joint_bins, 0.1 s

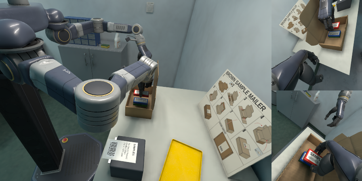R joints 41 87 -94 89 104 -52 -28, 507 -72 895, -1 0 -100, 34 94 0, 40, tips 15 20 124, 24 74 125, 6 75 125, -10 42 56, -22 41 51. L joints 41 93 -90 70 109 -66 -35, 576 179 938, -7 11 -99, -49 86 13, 42, tips 15 -18 124, 24 -75 125, 6 -75 125, -10 -40 67, -22 -39 59. Torso joints 519. Base. Camera 316 -654 1319, 22 80 -56, 97 -22 6

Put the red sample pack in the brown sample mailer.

126 122 125 125 123 132 127 67 128 128 128 128 128 128 128 128 128 128 128 128 128 128 128 128 128 128 128 128 128 128 111 128 128 128 128 128 128 128 128 128 128 128 128 128 128 128 128 128 128 128
